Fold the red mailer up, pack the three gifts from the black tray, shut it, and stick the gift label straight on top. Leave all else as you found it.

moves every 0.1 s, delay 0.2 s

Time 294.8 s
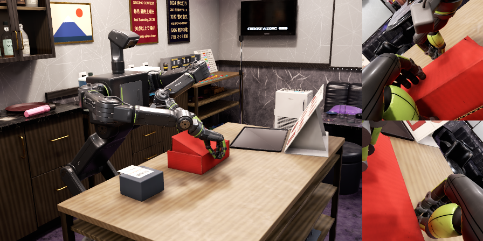C515 R528635617520598506593479530000t514542624i521551626m504549625r487551622l472552610e423581599 L501623647526595483420531551064t515493624i521414626m504413625r487415622l473412609e516560723

L499501502507500510500
L498504503508499514500i500503500m501504500e503500506
L497506503508500515500
L496506503508500514500t500499500m500505500
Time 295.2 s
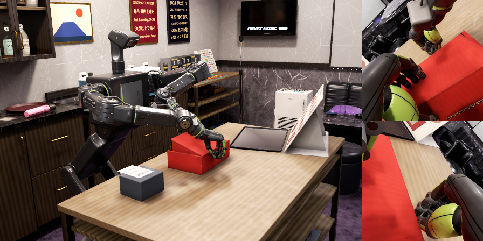C515 R528635617520598506593479529000t515542624i521551626m504549625r487551622l472552610e423581599 L500624647517598490417520553061t516489624i521413626m504412625r487415622l473412609e516560723

L496505503506500512500t500501500m500505500
L498504502504500508500t499504500m500504500
L499505502503500505500t499504500m500504500
L499506502
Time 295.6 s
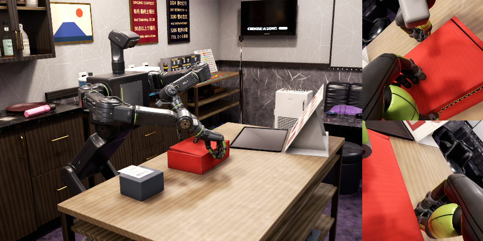C515 R528635617520598506593479529000t515542624i521551626m504549625r487551622l472552610e423581599 L498627648499600500415499553058t516487624i521415625m504414625r487415622l473412609e518562725

L499505502t500502500i500501500
Lm500498500
Lt500501500
Lm500497500
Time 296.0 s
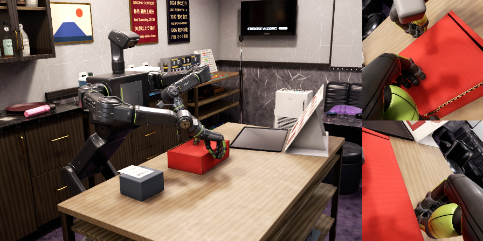C515 R528635617520598506593479529000t515542624i521551626m504549625r487551622l472552610e423581599 L498629648496600502416495553060t515491624i521414625m504418625r487415622l473412609e518564725

hold
R502495499t501502499 L500496501i499502500
R506487496 L500487501
R507477495 L500477501i500501500
R505468496t501503499 L500469502i500499500
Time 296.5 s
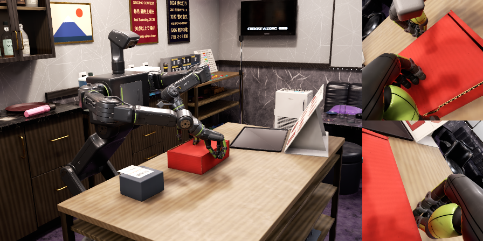C515 R529634617520598506593479529000t515541624i521551626m504549625r487551622l472552610e423581599 L498628648496600503416495553061t515492624i521415625m504415625r487415622l473412609e518564725

R501462498500502498500t501502500i500498500m500502500r500501500l500502500 L504467505500502500500t500488500i501512500m500512500r500512500l500512500e500482511
R494461499499504495500t500495501i500506501m500508501r500508500l499508500 L511469510499505500500
R490471498499505494500t500487501i500513501m500515501r500516501l499512500 L514477513499506499500t500493500i500507500m500508500r500507500l500506500
R491486498500504494500t500485500i500515500m500512499r500513500l500512500 L515488514499505499500t500491499i500504500r500504500l500503500
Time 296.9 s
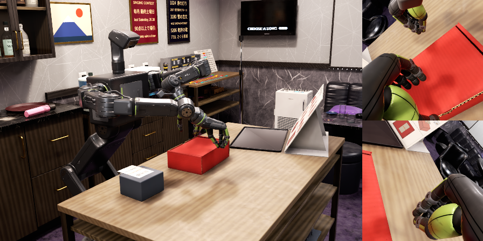C515 R530620614522597506593477528000t515541624i521552626m504550625r487552622l472553610e424576600 L500615649496600502417495555051t515487624i521421626m504420625r487420622l473419610e518557728

R491497500500503494500i500515500m500512499r500509500l500508500e486491495 L514495512499505499500t500498500m500502500l500502500
R493501508500501494500i500507499r500505499l501508500e492472501 L514497511499506499500t500499500i500502500m500501500
R492500507500502494500e496455508 L513497512499506499500t501488497i500509498m500506499
R488499497499506494500e497447514 L515496514498506499500t500500501i499500500m500501500
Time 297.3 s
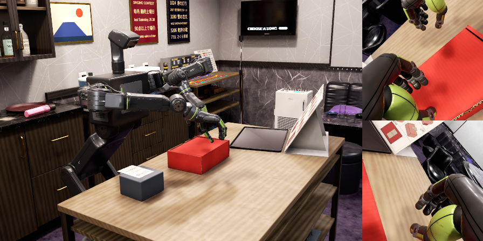C515 R527615614531595503592469523025t515527624i521568626m504566625r487566622l472566610e416570597 L506611654497600501422497562036t515478624i521428626m504426625r487427622l473425609e521556737

R483500492500508492500 L520496518498507499500t500501500i500499500
R481500494500507490500e494466513 L524496520498509499500
R481502496500508489500e487491499 L528496522498510499500t500503500
R480504495499510488500e480510487 L531495525498512498500i500499500
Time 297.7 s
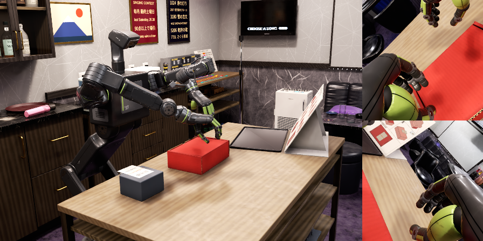C515 R522615613543590500589458515028t515526624i521569626m504568625r487569621l472571610e414548603 L514609660499600499429500570033t515477624i521429625m504428625r487427622l473425609e524557748

R477505494499511487500e477518484 L533494527497513498500
R476504496499510486500e475523483 L534495528497514498500
R477502497499510485500e476529483 L535495529497514498500
R477502497499510485500e478533485 L535494529497513498500
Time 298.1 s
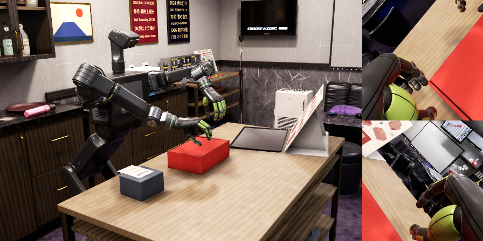C515 R513616611558581491581442504028t515526624i521569626m504568625r487569621l472571610e406549600 L529608670500600495443505582036t515479624i521428625m504428625r487427622l473425609e527562766

R478503497500510485500e479537487 L535494528497513498500
R478503497500510485500e480538489 L535495528498514498500
R477503497500510485500e485537493 L535495529498515498500
R478503498499510485500e488535495 L535494529497514498500
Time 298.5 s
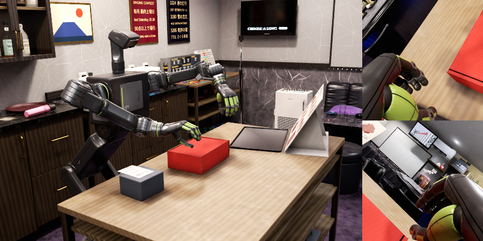C515 R504617609572566479566425493028t515526624i521569626m504568625r487569621l472571610e395563593 L545605681501599490461510591036t515479624i521428625m504428625r487427622l473425609e525567782

R478503498499510485500e491533497 L534495528497514498500
R479503497500509485500e493531499 L531496525497513498500e500505502
R482503498500508487500e495527500 L526496522498511498500e501507499
R486502498500506490500e497521501 L519496517499509498500e502507497
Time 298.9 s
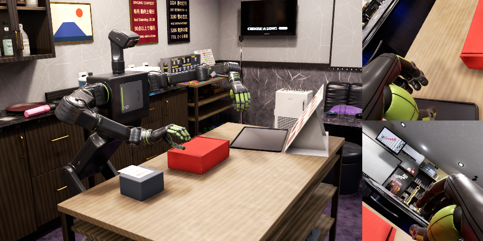C515 R494618608581548466546412486028t515526624i521569626m504568625r487569621l472571610e389578591 L561603693501599485481515597036t515479624i521428625m504428625r487427622l473425609e524571789

R491500499500504494500e498513501 L512498511499506499500
R496500499500502497500 L505498504
hold
hold
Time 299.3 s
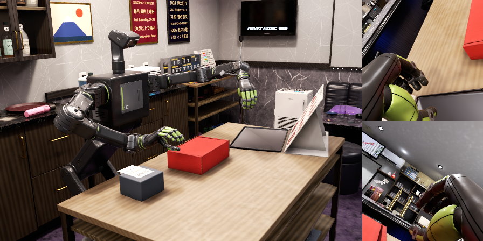C515 R489619607583538459534407483028t515526624i521569626m504568625r487569621l472571610e387587592 L569602698501598482492518598036t515479624i521428625m504428625r487427622l473425609e524574788

R499499501 L499499501
B498497497
B491489488
B481478475
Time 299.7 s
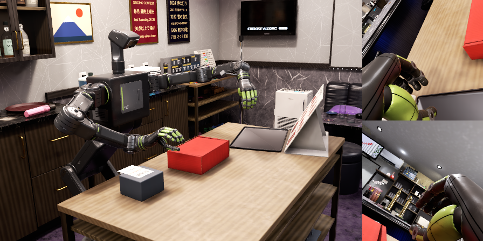C515 R489619607583537459533407483028t515526624i521569626m504568625r487569621l472571610e387587592 L569602698501598482492518598036t515479624i521428625m504428625r487427622l473425609e524574788

B471469463
B465462456
B463460454
B466464458
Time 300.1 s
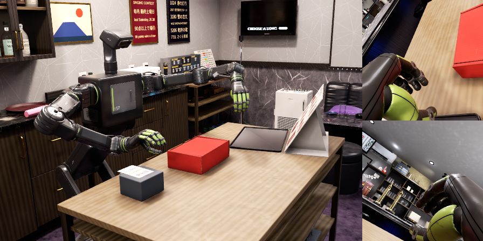C515 R466619597579538452532407480028t515526624i521569626m504568625r487569621l472571610e367587591 L553603682499598482501518598036t515479624i521428625m504428625r487427622l473425609e517574778

B474471466
B484481478
B493493491
hold
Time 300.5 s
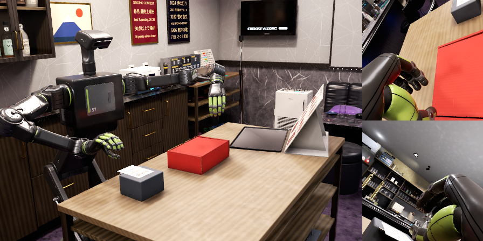C515 R430619587573537443529407477028t515526624i521569626m504568625r487569621l472571610e330587593 L526601661498598483512517598036t515479624i521428625m504428625r487427622l473425609e503574759

hold
hold
hold
hold
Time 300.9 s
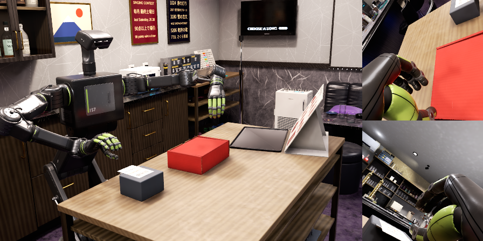C515 R430619587573538442530407477028t515526624i521569626m504568625r487569621l472571610e326587594 L527603660497598483513518598036t515479624i521428625m504428625r487427622l473425609e501574757

hold
hold
hold
hold
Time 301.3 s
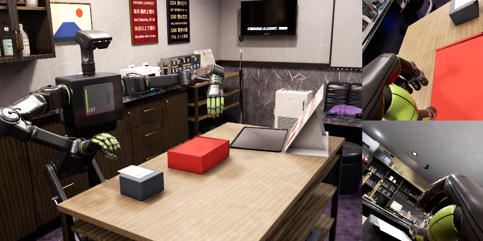C515 R429619587573537442529407477028t515526624i521569626m504568625r487569621l472571610e326587594 L526602660498598483513518598036t515479624i521428625m504428625r487427622l473425609e501574757

R501509498
R504519495
R508525492500499500500
R510524490
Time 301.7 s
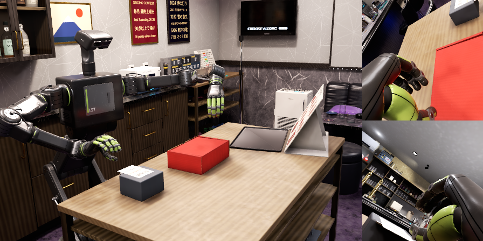C515 R430622586573538442529407477028t515526624i521569626m504568625r487569621l472571610e327588594 L526602660498598483513518598036t515479624i521428625m504428625r487427622l473425609e501574757

R511516490e516506499
R512507491e516502499
R512501491e512500499
R512499491e509499499
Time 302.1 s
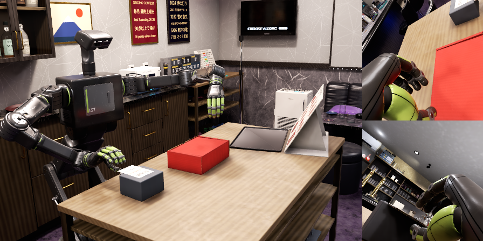C515 R434631582573537443529407477028t515526624i521569626m504568625r487569621l472571610e333593593 L526602660498598483513518598036t515479624i521428625m504428625r487427622l473425609e501574757

R507498494
hold
hold
R499499501t500505500i500494500m500496500r500496500l500495500
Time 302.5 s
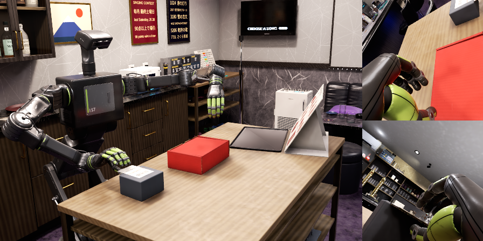C515 R439631578573537443529407477028t515526624i521569626m504568625r487569621l472571610e337593593 L526602660498598483513518598036t515479624i521428625m504428625r487427622l473425609e501574757

hold
Rt500505500i500494500m500496500r500496500l500495500
Rt500504500i500494500m500496500r500496500l500494500
Rt500503500i500494500m500496500r500496500l500494500
Rt500503500i500494500m500496500r500496500l500494499
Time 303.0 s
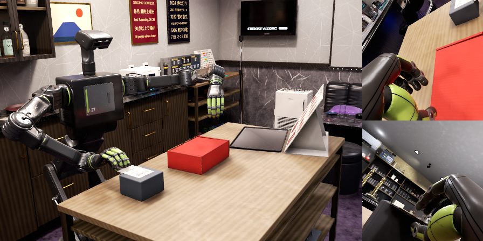C515 R439631578573537443529407477019t515530624i521563626m504565625r487565621l472566610e337593593 L526602660498598483513518598036t515479624i521428625m504428625r487427622l473425609e501574757

Rt500504500i500494499m500496500r500495500l500494499
Ri500494499m500496500r500496500l500494500
Rt500504500i500494500m500495500r500495500
Rt500504500m500495500r500495500l501496500
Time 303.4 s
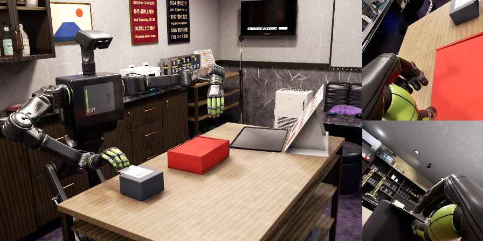C515 R439631578573537443529407477009t515534624i521556626m504560625r487560621l472559609e337593593 L526602660498598483513518598036t515479624i521428625m504428625r487427622l473425609e501574757

Rt500504500m500495500r500495500
Rt500499500i499499499m500495500r500495500
Rt500503499i499496499m500501500r500493500l500495500
Rt500506498i499494498m500501499
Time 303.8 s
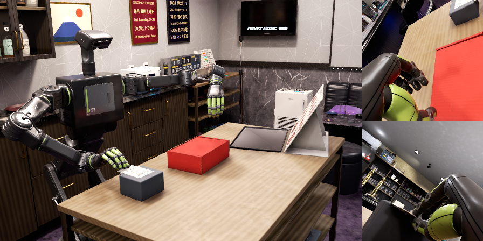C515 R439631578573537443529407477000t515537625i522552626m504554625r487554621l473554609e337593593 L526602660498598483513518598036t515479624i521428625m504428625r487427622l473425609e501574757

hold
Rt501507498
hold
Rr501498499
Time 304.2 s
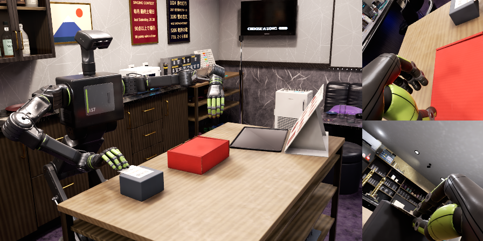C515 R439631578573537443529407477000t515537624i521550626m504554624r487549622l472549609e337593593 L526602660498598483513518598036t515479624i521428625m504428625r487427622l473425609e501574757

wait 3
R499500500
hold
hold
R498493500
R498485500
R499481500
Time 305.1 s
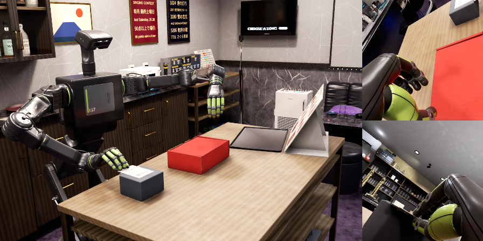C515 R439631578573537443529407477000t515537624i521551626m504554624r487549622l473549609e337593593 L526602660498598483513518598036t515479624i521428625m504428625r487427622l473425609e501574757

R498480501t499505498
R498475501e493487499 L498498501
R498471501e492484499
R498467501e491484500 L499499500
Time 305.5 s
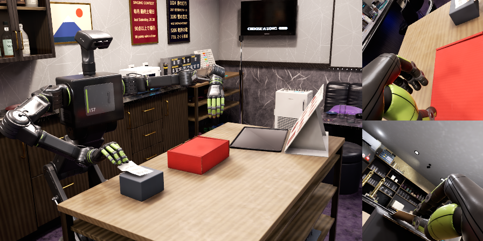C515 R438624578573538443530407477000t515539624i521550626m504554624r488547621l473549609e334590593 L526602660497598483513518598036t515479624i521428625m504428625r487427622l473425609e501574757

R498465501
R498465502 L498499500
R500467504
R511475514e512490498
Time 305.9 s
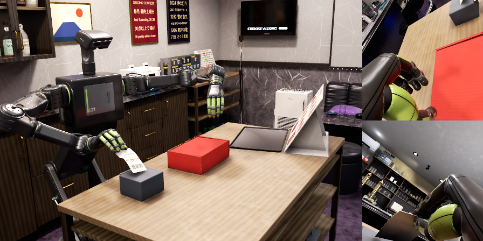C515 R438611579573538443529407477000t515539624i521550625m504554624r488547621l473549609e330583593 L526602660498598483513518598036t515479624i521428625m504428625r487427622l473425609e501574757

R522484525500499500500e530493496 Le500500499
R530493533e542498497
R534498537500498500500e550502500 L499500501
R535498538i500497499m500498500e552503503
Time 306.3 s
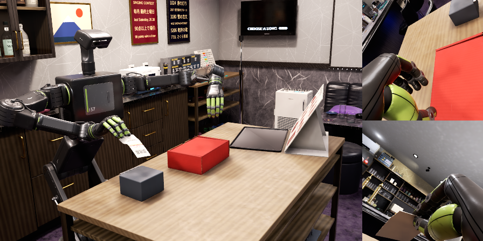C515 R443600584573538444530407477000t515539624i521550625m504554624r488547621l473549609e334578592 L526602660498598483513518598036t515479624i521428625m504428625r487427622l473425609e501573757

R533498537499499499500e552504506
R533499538499498500500e549507510 L498499500
R534499538500498500500e548506513
R534498537e549504517
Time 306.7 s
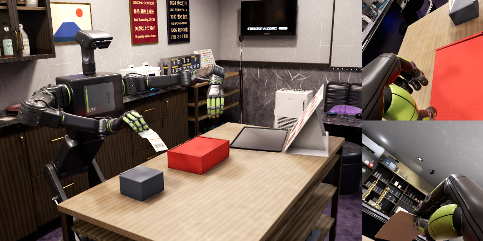C515 R459600600575537445530407478000t515539624i521550625m504554625r488547621l473549609e355579592 L526603660497598483513518598036t515479624i521428625m504428625r487427622l473425609e501574757

R534498537500499500500e545505519 L498499500
R534499538500498500500e543505522
R533498537500498499500e541506525
R533499537500498499500e539506527 L497499500
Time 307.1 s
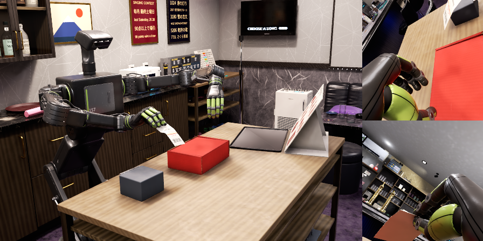C515 R476600616576538447531407478000t515539624i521550625m504553625r488547621l473549609e376582598 L526603660497598483513518598036t515479624i521428625m504428625r487427622l473425609e501574757

R532498536500498500500e536505529
R531498536500498500500e533505530
R529497533
R523499527500499500500e521513525
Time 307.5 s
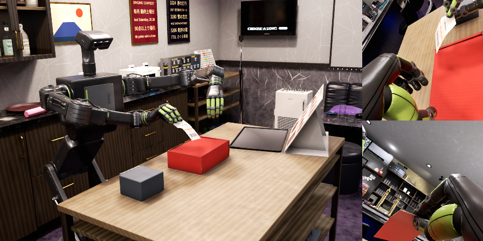C515 R492600631577538449531407479000t515539624i521550625m504553625r488547621l473549609e394584609 L525603660497598483513518598036t515479624i521428625m504428625r487427622l473425609e501574758

R516498519e513514518 L498498499
R507499510e506511510
R501499503e502503503
R499498499500499499500
